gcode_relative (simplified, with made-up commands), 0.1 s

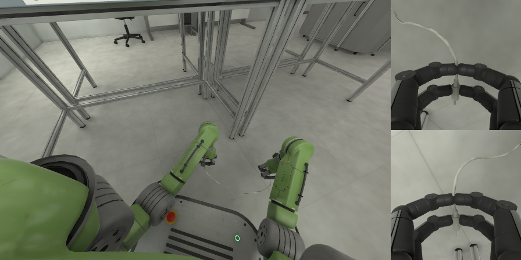R 442 -280 198, 0 0 -100, -21 98 0, 0, tips 18 -8 129, 18 4 129, -18 11 131, -18 -11 131. L 435 51 201, 0 0 -100, 0 100 0, 0, tips 18 8 129, 18 -4 129, -18 -11 131, -18 11 131. Base. Head 14 50. Camera 106 19 862, 62 16 -77, 25 -97 0

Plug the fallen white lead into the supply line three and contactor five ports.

T1 G91 G1 X-1.1 Y-3.4 Z0.8 A-0.3 B0.0 C-1.6 S0.5
